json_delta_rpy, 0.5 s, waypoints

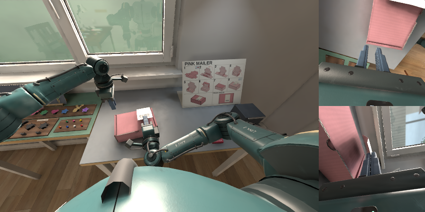R 462 -44 121, 100 -1 -8, 8 1 100, 0. L 560 100 158, 0 0 -100, -100 2 0, 19. Base. Head -15 45. Camera 108 -21 558, 68 -18 -71, -26 -97 0

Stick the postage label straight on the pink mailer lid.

{"right": {"position": {"x": -0.8, "y": 29.6, "z": -3.0}, "rotation": {"roll": 0.0, "pitch": 0.0, "yaw": 0.1}}, "left": {"position": {"x": 0.1, "y": 0.0, "z": -0.2}, "rotation": {"roll": -0.1, "pitch": 0.1, "yaw": 0.2}}, "base": {"forward": 0.2, "left": -0.3, "turn_left": 0.0}}
